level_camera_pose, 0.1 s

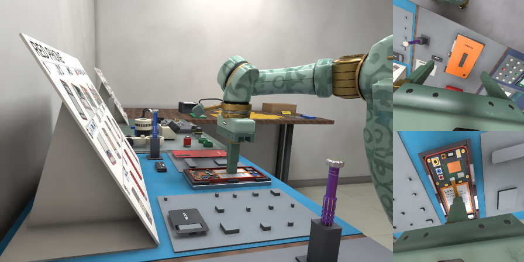R 91 195 621, 0 100 0, -27 0 96, 0. L 232 -14 150, 0 100 0, 40 0 -91, 110. Base. Camera 221, 1 18 98, 100 -5 0
R523549405500600500473500596000 L558497288500600500540500409110 B500500500

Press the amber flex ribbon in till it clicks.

R523548405500600500473500596000 L558497287
